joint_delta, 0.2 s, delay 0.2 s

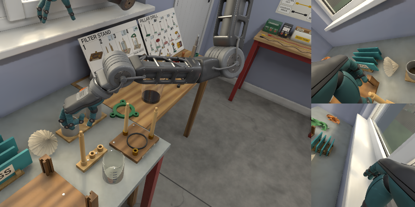R joints 1 22 -14 130 9 -89 24, 460 -209 1137, 0 0 -100, 100 0 0, 96, tips 15 -12 123, 21 106 124, 4 106 125, -13 107 122. L joints 10 22 -12 93 30 -61 -10, 559 253 995, 0 1 -100, -93 36 0, 34, tips 15 -23 124, 24 -71 126, 7 -71 126, -10 -40 66. Torso joints 754. Base. Camera 714 735 1489, -53 -58 -62, -80 58 14

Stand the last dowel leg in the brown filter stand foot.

R500500500500501500500500 L498499498492497512496501t500500500i500500500r500500500 B500500500
